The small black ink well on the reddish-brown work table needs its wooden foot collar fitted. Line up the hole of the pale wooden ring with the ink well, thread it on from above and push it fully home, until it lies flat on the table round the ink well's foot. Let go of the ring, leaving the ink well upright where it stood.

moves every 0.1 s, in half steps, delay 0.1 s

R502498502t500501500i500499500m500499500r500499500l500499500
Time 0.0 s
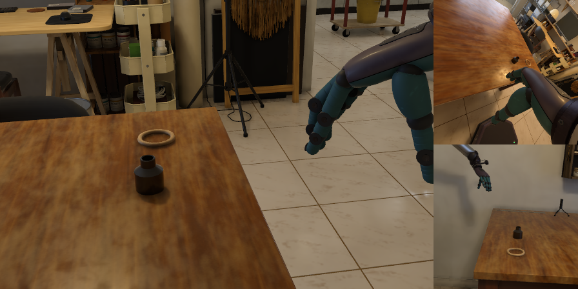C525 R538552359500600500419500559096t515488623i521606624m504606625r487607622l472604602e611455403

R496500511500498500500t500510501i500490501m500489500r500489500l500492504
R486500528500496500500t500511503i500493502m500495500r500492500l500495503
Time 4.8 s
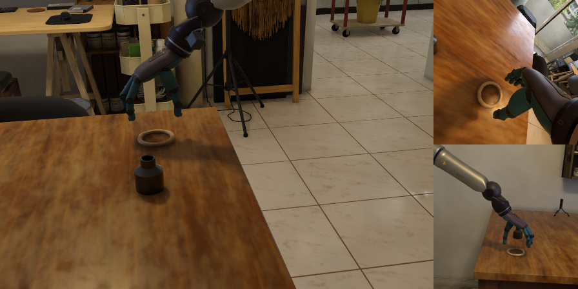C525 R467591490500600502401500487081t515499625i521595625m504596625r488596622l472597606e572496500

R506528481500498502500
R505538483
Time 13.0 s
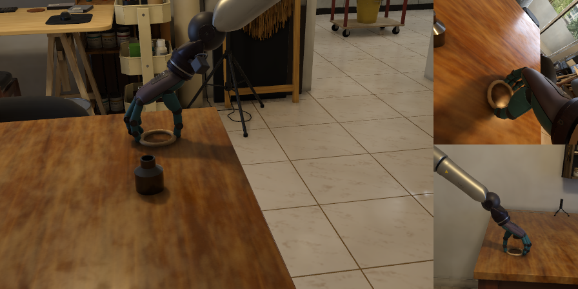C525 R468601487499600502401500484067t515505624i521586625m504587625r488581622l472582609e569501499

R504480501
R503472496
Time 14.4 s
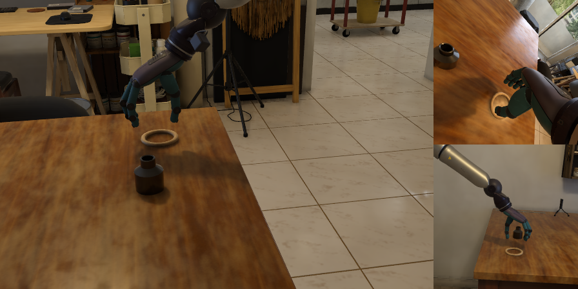C525 R469589478500600502401500484070t515504625i521590626m504589626r488590622l472591608e570489493

R505500544l500504499
R505500546500496502500
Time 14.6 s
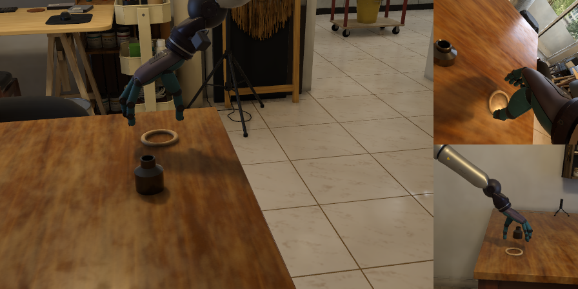C525 R469589481499600502401500483081t515499624i521595626m504595625r488595622l473593608e571490495

R505500536
R504500521
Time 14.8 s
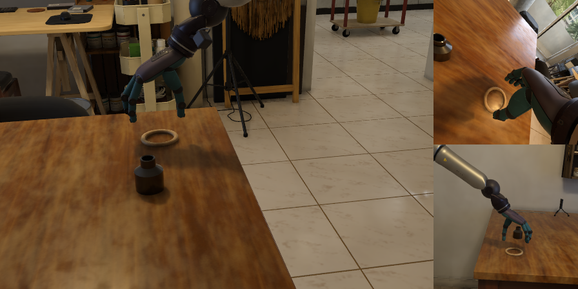C525 R469589485499600502402499482082t515498624i521595626m504595625r488595622l473596606e572492498

R504498511l500499500
hold
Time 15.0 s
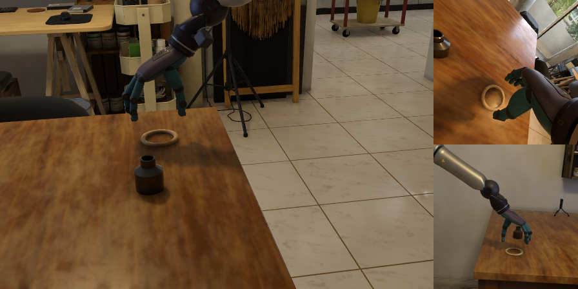C525 R469589487499600502402499482082t515498624i521595626m504595625r488595622l472596606e573493500

Rl500499501
Rl500499501
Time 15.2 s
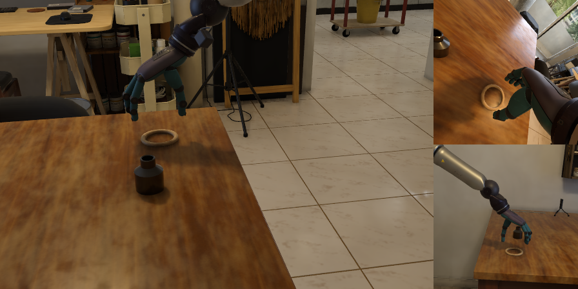C525 R469589487499600502402499481082t515498624i521595626m504595625r488595622l473595606e573493500

hold
Rl500501500
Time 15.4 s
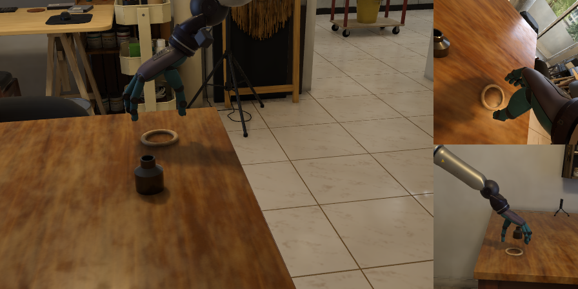C525 R469589487499600502402499482082t515498624i521595626m504595625r488595622l472595607e573493500

hold
R502506500
R502516500
R502532498
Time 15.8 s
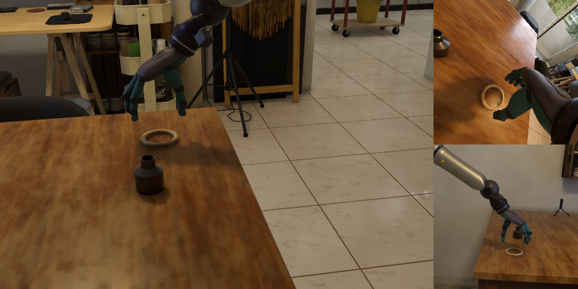C525 R469590487499600502402499482082t515498624i521595626m504595625r488595622l473595607e573493500

R502544498
R502546498
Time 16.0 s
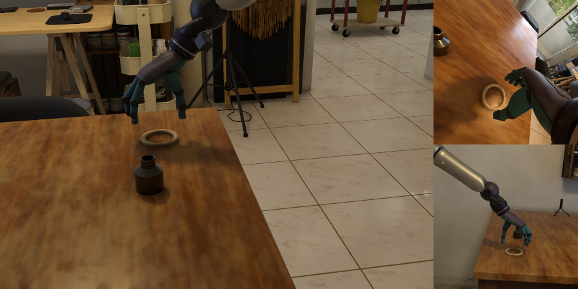C525 R469592487499600502402499482082t515498624i521595626m504595625r488595622l473595607e572495501

R502540500
R502532500
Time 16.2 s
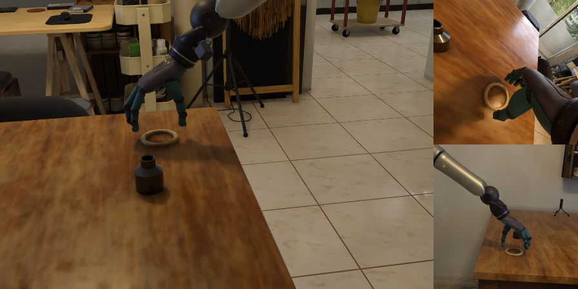C525 R469596487499600502402499481082t515498624i521595626m504595625r488595622l473595607e571497500

R502526500
R504522501
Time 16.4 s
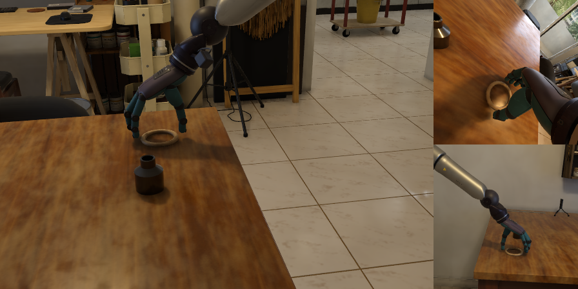C525 R469600487499600502402499481082t515498624i521595626m504595625r488595622l473595607e570499500

R502516500
R504512501
